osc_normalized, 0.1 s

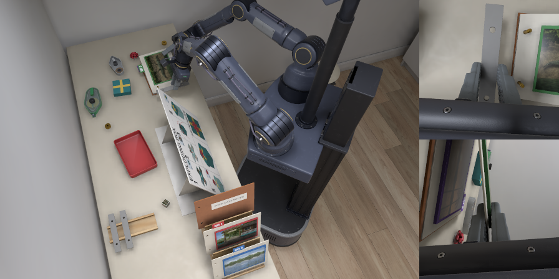R 697 -104 65, 40 91 -10, -22 20 95, 5. L 554 56 84, 21 23 -95, 74 -67 0, 21. Base. Camera -51 975 1394, 22 -47 -85, -90 -43 0

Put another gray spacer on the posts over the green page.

[0.000, 0.000, 0.000, 0.006, 0.003, 0.000, 0.18, 0.000, 0.000, 0.000, 0.000, 0.000, 0.000, 1.00, 0.000, 0.000, 0.000]
